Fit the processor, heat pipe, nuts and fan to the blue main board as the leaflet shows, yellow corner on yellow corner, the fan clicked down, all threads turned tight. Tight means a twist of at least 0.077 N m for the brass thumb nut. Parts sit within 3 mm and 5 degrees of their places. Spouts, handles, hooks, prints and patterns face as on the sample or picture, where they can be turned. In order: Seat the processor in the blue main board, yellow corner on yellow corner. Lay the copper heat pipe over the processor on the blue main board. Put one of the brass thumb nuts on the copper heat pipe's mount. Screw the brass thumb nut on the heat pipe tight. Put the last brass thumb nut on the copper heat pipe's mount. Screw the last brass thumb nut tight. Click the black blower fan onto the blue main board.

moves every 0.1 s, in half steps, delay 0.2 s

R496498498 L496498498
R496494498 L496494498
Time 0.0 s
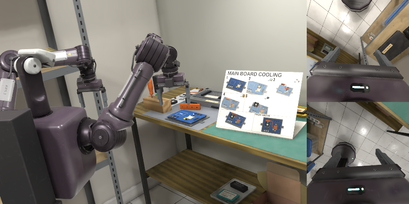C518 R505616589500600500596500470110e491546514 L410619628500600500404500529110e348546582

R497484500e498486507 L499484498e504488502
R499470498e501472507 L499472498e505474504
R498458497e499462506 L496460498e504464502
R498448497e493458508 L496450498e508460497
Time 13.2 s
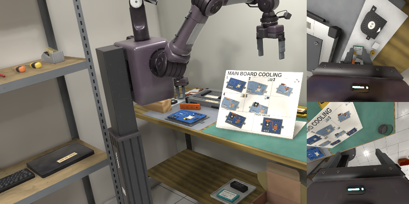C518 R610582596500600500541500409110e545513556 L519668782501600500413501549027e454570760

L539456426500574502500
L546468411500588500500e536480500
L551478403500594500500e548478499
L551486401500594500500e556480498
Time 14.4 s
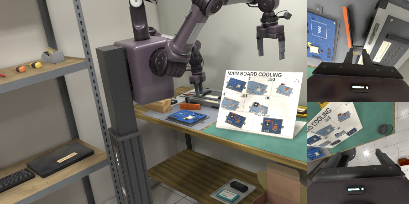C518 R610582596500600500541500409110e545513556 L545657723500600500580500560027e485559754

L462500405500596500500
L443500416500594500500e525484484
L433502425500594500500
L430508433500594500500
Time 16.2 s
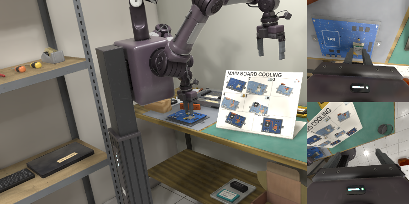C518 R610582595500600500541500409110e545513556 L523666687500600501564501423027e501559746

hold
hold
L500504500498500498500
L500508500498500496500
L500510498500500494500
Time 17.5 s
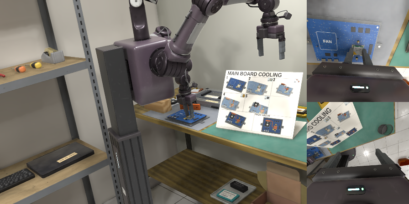C518 R610582595500600500541500409110e545513556 L524671687506600500564496423027e500562747

L492502499
L490502501500502500500
L490502501
L492502501500498502500
L492502501500496504500
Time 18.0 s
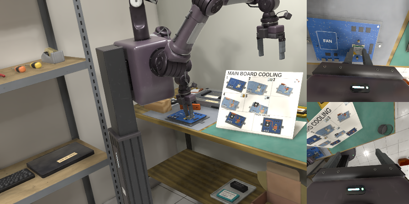C518 R610582595500600500541500409110e545513556 L523671687506600500563496423027e500563748

L494504502501498508500
L496506500501502512500
hold
hold
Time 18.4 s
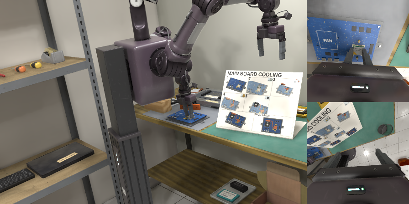C518 R610582595500600500541500409110e545513556 L523671687501600501564500423027e502563746

hold
L498500502
hold
hold
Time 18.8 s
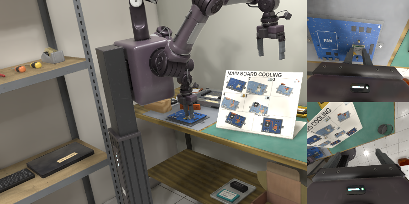C518 R610582595500600500541500409110e545513556 L523671687500600500564500423027e502563746

hold
L498500500500500500509
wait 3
L498500500
hold
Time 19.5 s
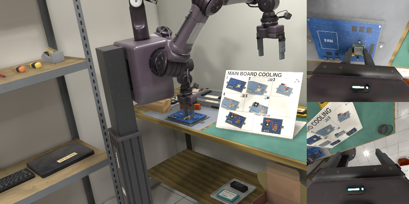C518 R610582596500600500541500409110e545513556 L523671687500600500564500423036e502563746

hold
L498490500
L498476502
L506456506500502500500
L519442513500506500481
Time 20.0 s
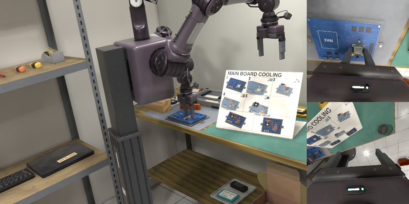C518 R610582596500600500541500409110e545513556 L523669688500600500564500423036e501561747

L544444533500514500500
L569454553500522502500
L588472566500528502500e496474494
L595486577500532500500
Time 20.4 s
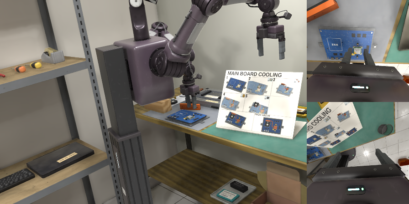C518 R610582595500600500541500409110e545513556 L535657696499600500554500416033e496554748

L584494592500532498500
L565498605500534500500
L542498617502534500500e485508511
L524498624502534498500e477514516
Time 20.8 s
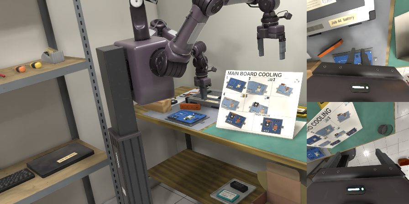C518 R610582595500600500541500409110e545513556 L553656717499600500531500405017e495552748

L506500627500534500500e464520524
L493500628500534500500e471518518
L483500627500534500500e469520518
L477498627502534500500e469518516
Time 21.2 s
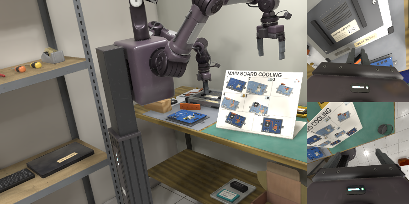C518 R610582596500600500541500409110e545513556 L554656742499600500509500400017e488555752

L472500624502534500500
L472502622502536500500e487516507
L472506622502536500500
L472510620502534502500e514526499
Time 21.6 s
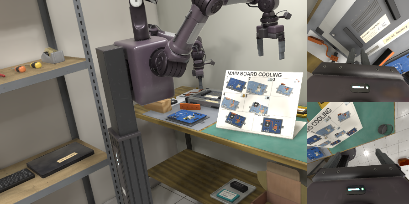C518 R610582596500600500541500409110e545513556 L549656770499600501484501401017e482558755

L475514605500532500500e524528496
L478522587500530500500e528532494
L484530563502522500500e530536494
L489534537502514500500
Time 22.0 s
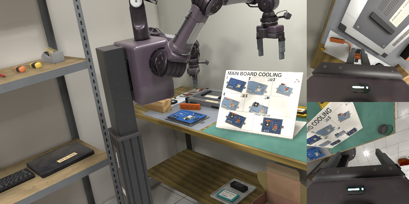C518 R610582596500600500541500409110e545513556 L543660793498600501461500408017e485564755

L495528518
L498520502
hold
hold
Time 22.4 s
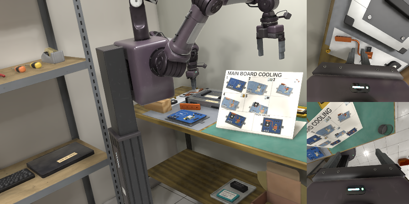C518 R610582596500600500541500409110e545513556 L542667799498600501455500411017e488569754

L498498498
hold
hold
L496504496
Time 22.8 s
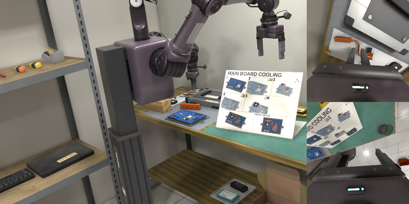C518 R610582596500600500541500409110e545513556 L542667799498600502455501411017e488569754

L496512494
L496520496500500498500
L498520498
L496516498
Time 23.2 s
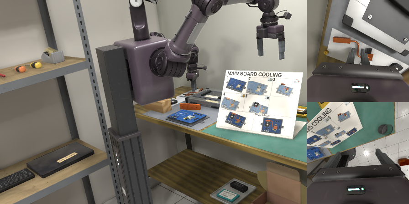C518 R610582596500600500541500409110e545513556 L542671799499600502455501411017e488571754

L498510498
hold
hold
L498498496500500500489
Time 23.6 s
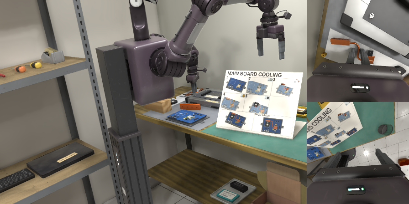C518 R610582596500600500541500409110e545513556 L542673799499600502455501411017e489572754

hold
hold
hold
hold
hold
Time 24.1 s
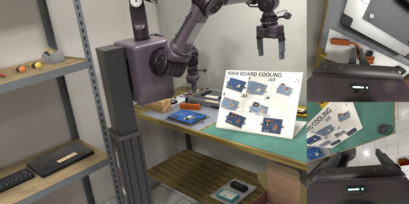C518 R610582596500600500541500409110e545513556 L542673799499600501455501411005e489572754

hold
L496498498500500500497
hold
hold
L498498498500500500507
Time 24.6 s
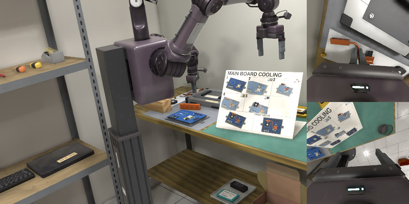C518 R610582596500600500541500409110e545513556 L542673799499600501455501411004e489572754

L498496498
L498486496
L498472496
L503452490500494500500
L507436478500484500500
L523436451500470500500
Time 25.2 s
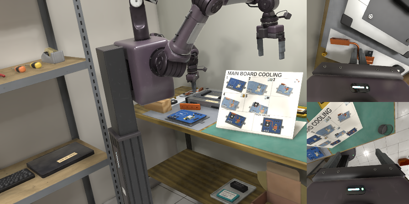C518 R610582596500600500541500409110e545513556 L542668798499600501457501410005e487569755

L537448426500458498500
L544468405500452500500
L545486391498450500500
L532496380498450498500e504498498
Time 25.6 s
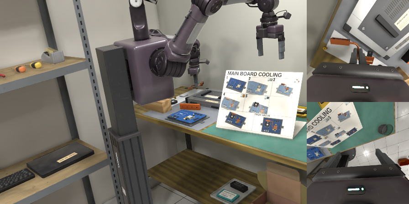C518 R610582596500600500541500409110e545513556 L548657787500600501480501402005e485564755

L508498376498450498500e494494502
L484496375500450498500e484494505
L466496375500448498500e478492507
L452500379498448500500e478496507
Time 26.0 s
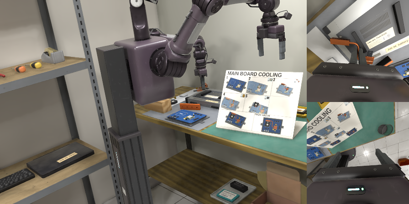C518 R610582596500600500541500409110e545513556 L554657761500600501517501401005e482563756

L444500384498450500500
L439500388498454500500e486498503
L435502389498460500500e492490501
L435504389498474500500
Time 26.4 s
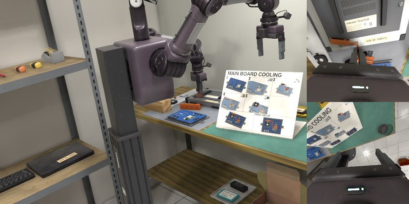C518 R610582596500600500541500409110e545513556 L543656735501600501552500415005e477563757

L435508393500488500500
L442514406
L451522421
L466528444
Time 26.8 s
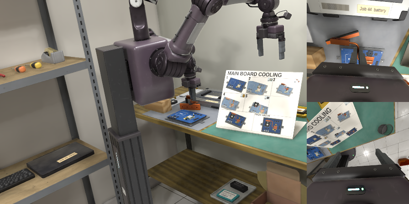C518 R610582596500600500541500409110e545513556 L530658711501600501565500424005e479564757

L476534464498500500500
L487530483
L494520496
L498508500
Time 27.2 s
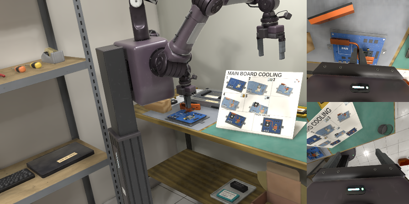C518 R610582596500600500541500409110e545513556 L523665700501600500565500424005e484568756

hold
hold
L500502500
L500508500
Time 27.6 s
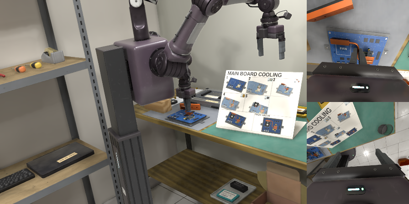C518 R610582596500600500541500409110e545513556 L523667700501600500565499424005e484568756

L498510500
L498508500e508498497
L498508500
L498508500
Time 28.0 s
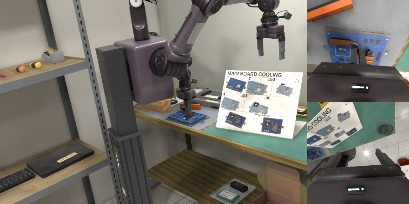C518 R610582596500600500541500409110e545513556 L523669700501600500565500424005e485569755

L498510500
L498508500
L498504500
hold
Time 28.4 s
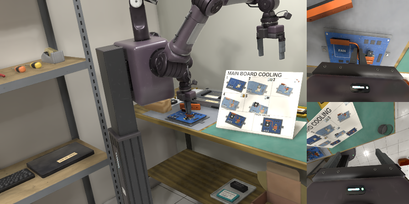C518 R610582596500600500541500409110e545513556 L523671700501600500565499424005e485570755

hold
L498498500
hold
hold
hold
L498500500500500500510
L498500500500500500509
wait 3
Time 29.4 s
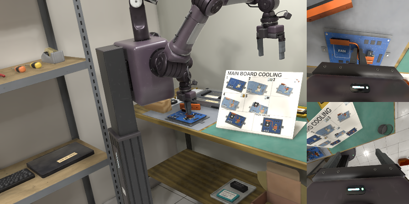C518 R610582596500600500541500409110e545513556 L523671700501600500565499424005e485570755

hold
hold
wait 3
L498488500
L498474502
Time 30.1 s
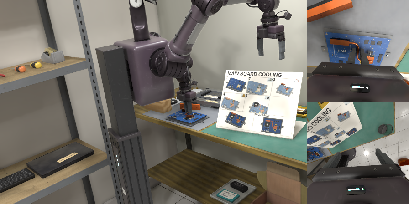C518 R610582596500600500541500409110e545513556 L523671700501600500565499424014e485570755

L503458514
L510446531500498500511
L520450563
L530462592500498500500
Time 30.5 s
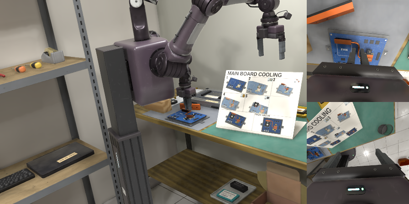C518 R610582595500600500541500409110e545513556 L525661705501600500566499425014e481566757

L537478613500496500500
L536490621e472492502
L528496624502498500500
L518496627502498500500
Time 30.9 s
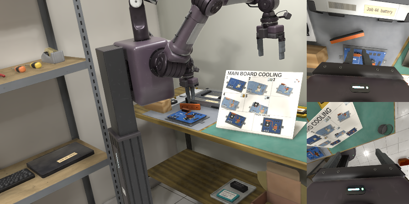C518 R610582596500600500541500409110e545513556 L532657727500600499567499426025e470563759

L495498628500496500500
L476498625
L454500619502498500500
L438500612502498500500e448506501
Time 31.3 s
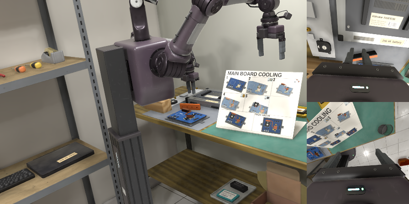C518 R610582596500600500541500409110e545513556 L531657758500600499569499427025e462565760

L429502605502496500500e446506498
L425506597e454510497
L430516586502498500500e468510496
L441526570500498500500
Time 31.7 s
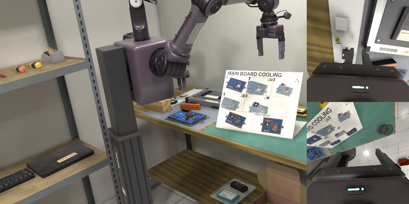C518 R610582596500600500541500409110e545513556 L517658779500600500570500429025e450567759

L461536547500498500500
L476542526502498500500
L489534509
L496520500
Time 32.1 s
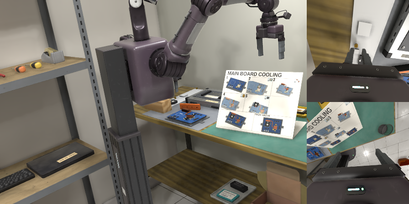C518 R610582596500600500541500409110e545513556 L508666791500600499571499430025e447569759

L500508496
hold
hold
hold
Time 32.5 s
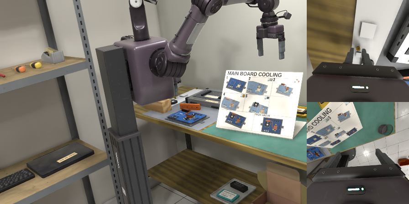C518 R610582596500600500541500409110e545513556 L508669791500600500571500430025e447569759

hold
hold
L500496496
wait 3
L498506496
L498514496
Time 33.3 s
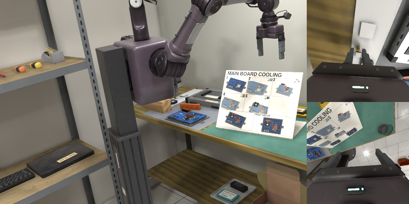C518 R610582596500600500541500409110e545513556 L508669791500600500571500430025e447569759

L498520496
L498520498
L498516498
L498508498
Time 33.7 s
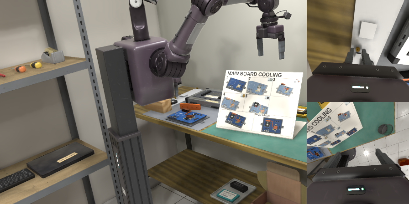C518 R610582596500600500541500409110e545513556 L508672790500600500571500430025e449570759

L498502498500500500500
L498500498
hold
L500498498500500500486
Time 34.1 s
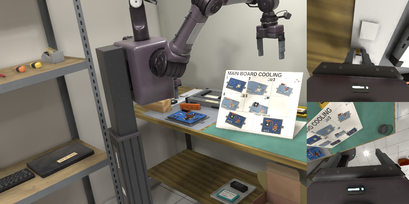C518 R610582596500600500541500409110e545513556 L508674790500600500571500430025e449570759

hold
hold
hold
hold
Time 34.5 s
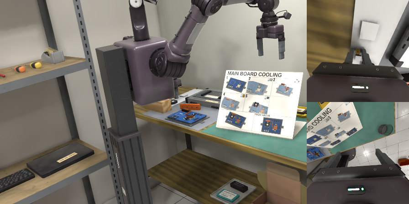C518 R610582596500600500541500409110e545513556 L508675790500600500571500430025e450570759

hold
hold
L498498498500500500497
L498498498500500500497
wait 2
L498486498
L500472496
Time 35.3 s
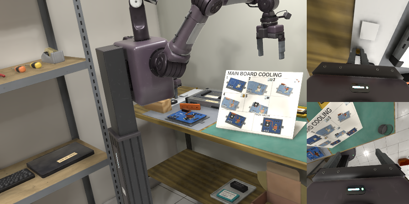C518 R610582596500600500541500409110e545513556 L508675790500600500571500430013e450570759

L505454488500496500500
L510440477500488500500
L523438451500472500500
L537444424500456500500
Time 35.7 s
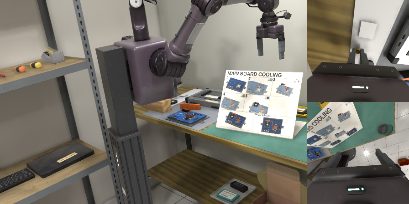C518 R610582596500600500541500409110e545513556 L509668789500600500573500432013e446569759

L551458403500444500500
L557472394500438500500
L558484388500434502500
L558492386500432500500
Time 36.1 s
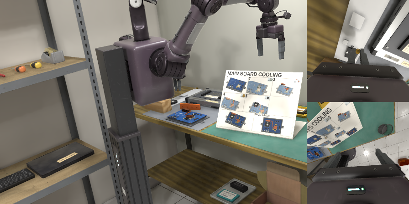C518 R610582596500600500541500409110e545513556 L520657769501600500594500466013e449568759

L556496385498432500500
L554498385498432500500e582482497
L546498383500432500500e587474492
L538498380500432498500e585476486
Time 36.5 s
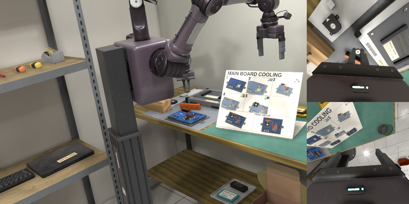C518 R610582596500600499541500409110e545513556 L532656744500600500599500516013e464566760

L524498377498432498500e579482481
L510498376498432500500e580488477
L486498379498432500500e568486476
L466500381498430498500e556490478
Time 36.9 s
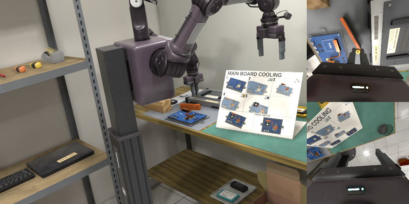C518 R610582596500600500541500409110e545513556 L538656718500600500578500562013e481561756

L443500394500430500500e543504485
L428504403498432500500e537514486
L431512417498436500500e541518481
L440522432498442500500e544522479
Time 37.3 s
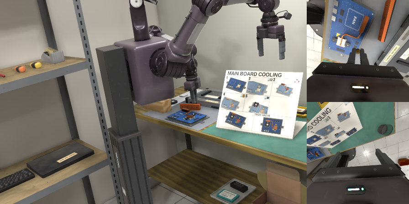C518 R610582595500600500541500409110e545513556 L529656696500600501543499590013e491561752

L459530453498456500500
L476536472500472500500
L487532487
L494522498500496500500
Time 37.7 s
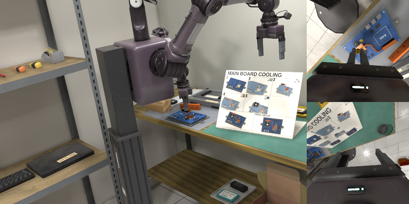C518 R610582595500600500541500409110e545513556 L519661683500600500507500600013e500567748

hold
hold
L498500500
hold
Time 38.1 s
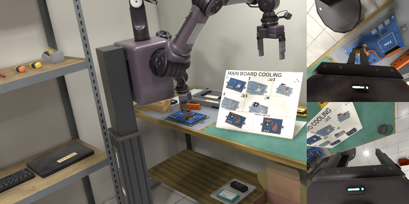C518 R610582596500600500541500409110e545513556 L518665682500600500504500600013e501569747

hold
L498504502
L498508504
L498510502
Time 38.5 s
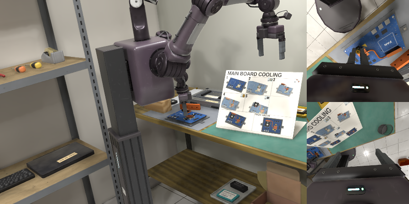C518 R610582595500600500541500409110e545513556 L518666682500600500504500600013e501569748

L498510500
L498510500
L498510502500500500497
hold
